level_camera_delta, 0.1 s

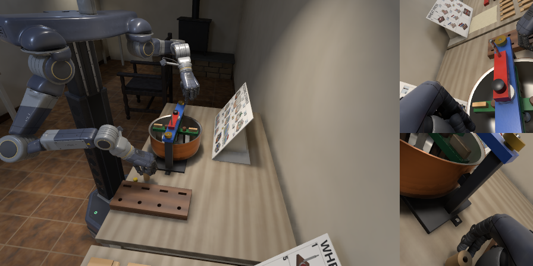R -185 643 609, 0 100 0, 97 0 24, 19, tips 15 29 124, 24 63 125, 6 64 125, -10 40 61, -21 39 56. L -35 452 907, 0 100 -1, -42 1 91, 0, tips 21 -44 80, 17 -48 125, 7 -43 74, -10 -40 66, -22 -39 60. Base. Camera 696, 4 57 82, 100 -7 0

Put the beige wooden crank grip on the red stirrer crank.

R500480500500500500485t501506498i499495499m500497499r500501498l500501498 L500500500501500500500t500500500i499500500m500500500r500500500l500501500 B500500500
